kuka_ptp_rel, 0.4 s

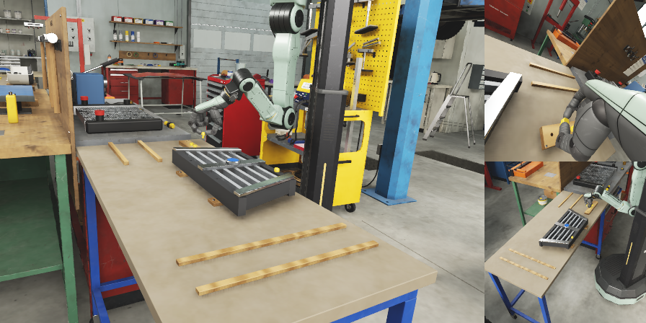R joints -55 -10 135 -39 -100 48, 381 218 85, 11 -1 -99, 98 -15 11, 2, tips 22 39 128, 24 68 131, 8 53 77, -13 50 69. Torso joints 685. Base. Camera 206 1646 398, 1 -96 -28, -100 -3 5

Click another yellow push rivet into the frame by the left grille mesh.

PTP_REL {A1 -8.95, A2 10.67, A3 -2.26, A4 -2.40, A5 -7.34, A6 -4.68}
GRIP(0.0)
SET_middle({middle_x 0.0, middle_y 0.8, middle_z -1.6})
SET_ring({ring_x 0.0, ring_y 0.9, ring_z -1.5})
